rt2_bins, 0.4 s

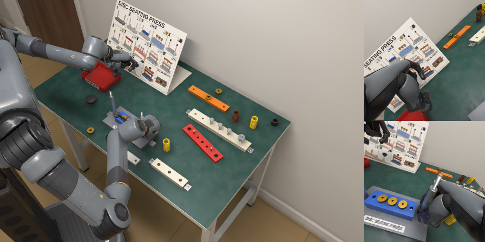R 456 -7 67, -10 33 -94, 97 26 -1, 22, tips 16 25 123, 25 64 125, 6 63 124, -14 43 57. L 490 259 145, 0 0 -100, -97 -26 0, 19, tips 17 -22 108, 26 -70 109, 6 -44 75, -13 -40 67. Base. Camera 182 -833 1222, 29 54 -79, 88 -47 0

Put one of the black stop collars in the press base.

0 128 128 112 128 128 128 235 128 128 128 128 128 128 128 128 128 128 128 128 128 128 128 128 128 128 205 128 128 128 128 128 128 128 128 128 128 128 128 128 128 128
